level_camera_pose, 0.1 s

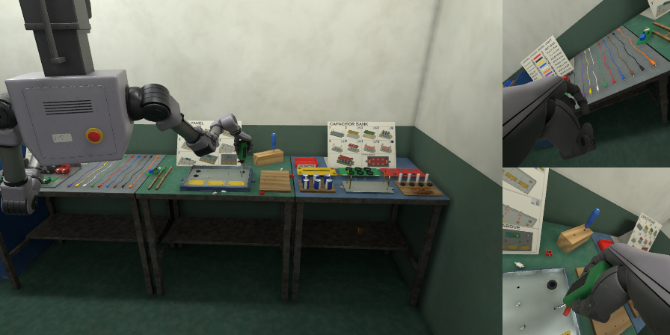R -62 634 1681, -4 100 2, 72 1 70, 35, tips 16 20 124, 23 71 126, 5 71 125, -13 69 121, -32 65 109. L -929 592 1362, 0 100 0, 20 0 -98, 6, tips 16 -31 108, 22 -61 109, 5 -43 74, -11 -40 66, -27 -38 60. Base. Camera 1599, 0 40 92, 100 1 0
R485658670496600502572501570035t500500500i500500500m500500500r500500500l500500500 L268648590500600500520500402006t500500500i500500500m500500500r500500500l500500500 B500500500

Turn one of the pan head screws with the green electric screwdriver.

R484658671496600503572501570021t505545481i498474491m500485495r500494498 L268648591500600500520500402006t500499500i500501500l500500499
